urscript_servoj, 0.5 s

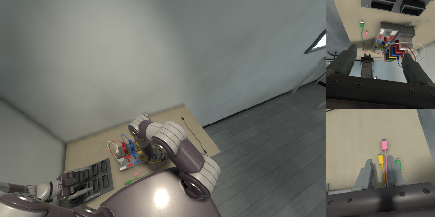R joints -29 57 48 86 -73 40 15, 292 -219 47, 1 -70 -71, -100 -2 0, 30. L joints 50 29 44 98 -133 -49 -2, 298 282 192, 16 -67 -73, 99 8 13, 94. Torso joints 850. Base. Camera 14 -28 917, 61 -26 -75, -39 -92 0
servoj([-0.5033, 0.9979, 0.8339, 1.5014, -1.2814, 0.7063, 0.2669]) # right
rq_move(174) # right
servoj([0.8701, 0.5054, 0.7702, 1.7156, -2.3232, -0.8482, -0.0374]) # left
rq_move(0) # left
set_torso([0.850])
set_base([0.000, 0.000, 0.0000])

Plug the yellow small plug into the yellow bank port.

servoj([-0.4470, 1.0923, 0.8784, 1.3942, -1.4214, 0.7266, 0.3259]) # right
rq_move(207) # right
servoj([0.8710, 0.5057, 0.7702, 1.7155, -2.3238, -0.8484, -0.0379]) # left
set_base([0.000, 0.000, -0.0001])
